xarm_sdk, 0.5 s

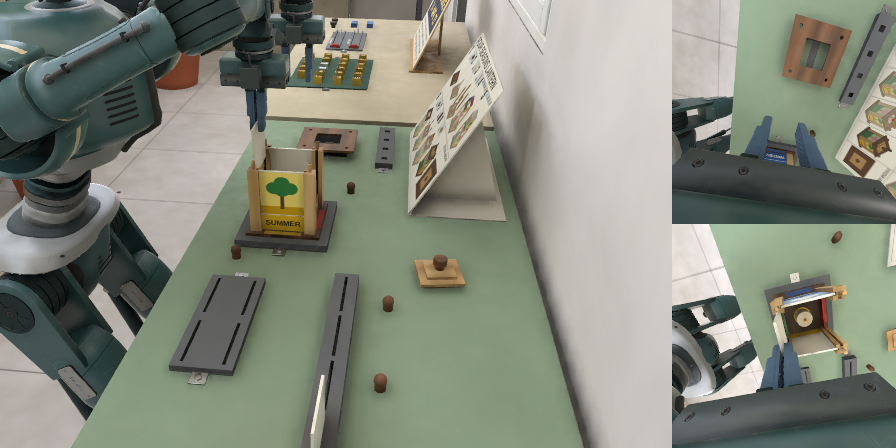R 313 72 208, -1 0 -100, 100 0 -1, 3. L 342 336 215, 0 0 -100, 100 1 0, 34. Base. Camera 564 -963 621, -9 86 -51, 99 11 1
right.set_servo_cartesian([313.5, 71.6, 207.6, -179.6, -0.2, 90.2])
right.set_gripper_position(23)
left.set_servo_cartesian([342.2, 336.0, 215.1, 180.0, -0.1, 90.4])
left.set_gripper_position(261)
base.move(0.0, 0.0, 0.0)

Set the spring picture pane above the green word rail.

right.set_servo_cartesian([312.5, 71.7, 144.2, -179.5, -0.2, 90.2])
right.set_gripper_position(0)
